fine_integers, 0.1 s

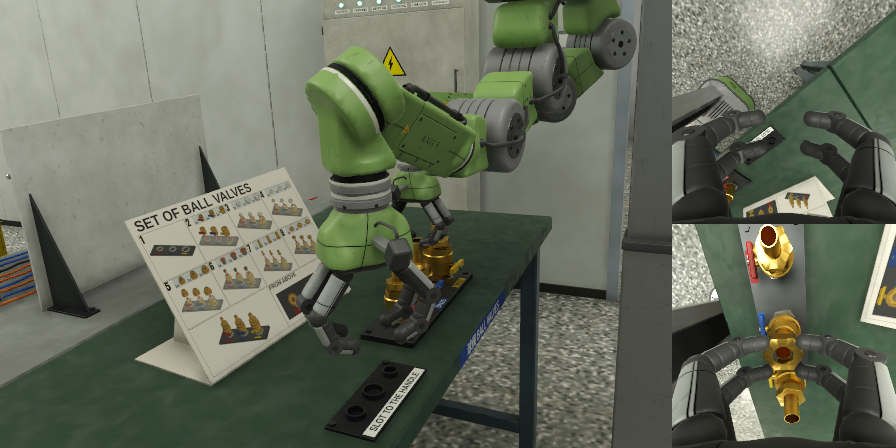R 301 97 131, -1 0 -100, 100 -9 -1, 25, tips 18 -22 131, 18 20 131, -18 20 131, -18 -21 131. L 134 642 221, 0 0 -100, 67 74 0, 37, tips 19 27 130, 18 -26 131, -18 -26 130, -18 26 131. Base. Camera -140 1168 532, 48 -83 -29, -87 -48 -8
30119,9740,13129,-23122,-21217,69,2523,1811,-2167,13052,1842,1956,13062,-1842,1953,13074,-1842,-2074,13077,13373,64158,22053,11296,29292,-59,3696,1871,2652,13035,1842,-2645,13065,-1842,-2617,13013,-1842,2636,13083,0,0,0

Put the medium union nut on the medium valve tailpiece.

30117,9777,12582,-23115,-21221,70,1010,1811,-1569,12752,1842,956,12563,-1842,855,12576,-1842,-872,12479,13372,64175,22044,11299,29300,-60,3694,1869,2573,13013,1842,-2654,13056,-1842,-2626,13004,-1842,2615,13073,11,-11,-2
